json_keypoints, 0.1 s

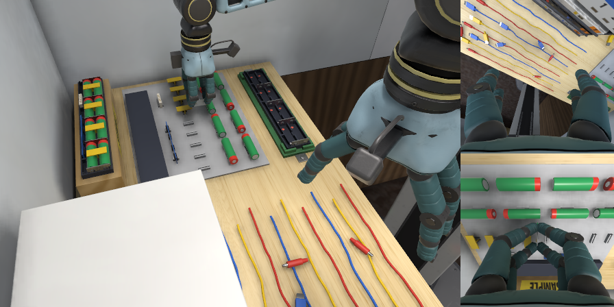R 287 -534 56, 2 -1 -100, 49 87 0, 0, tips 19 -5 130, 19 7 130, -19 6 131, -19 -6 131. L 458 -84 267, 0 0 -100, 0 -100 0, 112, tips 19 66 131, 19 -66 131, -19 -66 131, -19 66 131. Base. Camera 716 -43 561, -51 -46 -73, -68 73 0
{"right": {"points": [284.1, -533.0, 176.4, 281.7, -543.0, 56.4, 291.6, -525.6, 56.4], "thumb": [18.6, -5.3, 129.9], "index": [18.6, 6.8, 129.9], "middle": [-18.6, 5.7, 130.8], "ring": [-18.6, -6.3, 130.7]}, "left": {"points": [458.1, -84.4, 387.5, 457.7, -149.9, 267.3, 457.7, -18.2, 267.6], "thumb": [18.6, 66.1, 131.0], "index": [18.6, -66.1, 131.0], "middle": [-18.6, -66.1, 131.0], "ring": [-18.6, 66.2, 131.0]}, "base": [0.0, 0.0, 0.000]}

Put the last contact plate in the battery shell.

{"right": {"points": [202.2, -535.7, 179.4, 202.8, -547.7, 59.5, 212.6, -530.3, 59.5], "thumb": [18.6, 4.1, 125.0], "index": [18.6, -10.0, 121.0], "middle": [-18.6, -13.5, 120.1], "ring": [-18.6, 12.0, 120.8]}, "left": {"points": [457.3, -84.3, 387.9, 457.0, -149.9, 267.8, 457.0, -18.2, 268.0]}}
